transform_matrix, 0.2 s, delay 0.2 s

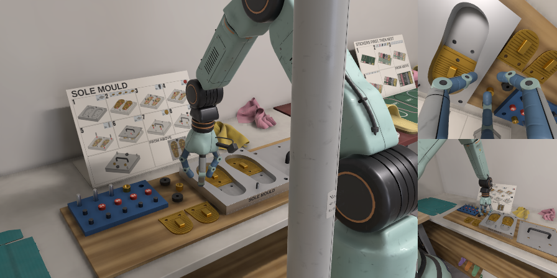R 483 -15 76, 3 0 -100, 1 100 0, 41, tips 0 -29 146, 25 14 146, -25 14 146. Base. Camera -297 527 657, 73 -53 -44, -58 -82 3
matrix: -1.000 0.011 0.028 0.483 0.012 1.000 0.004 -0.015 -0.028 0.004 -1.000 0.076; gripper: 0.041; thumb: 0.000 -0.029 0.146; index: 0.025 0.014 0.146; middle: -0.025 0.014 0.146
base: 0.000 0.000 0.000

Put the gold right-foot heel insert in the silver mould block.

matrix: -1.000 0.011 0.015 0.435 0.011 1.000 0.006 0.060 -0.015 0.006 -1.000 0.076; gripper: 0.042; middle: -0.024 0.014 0.146
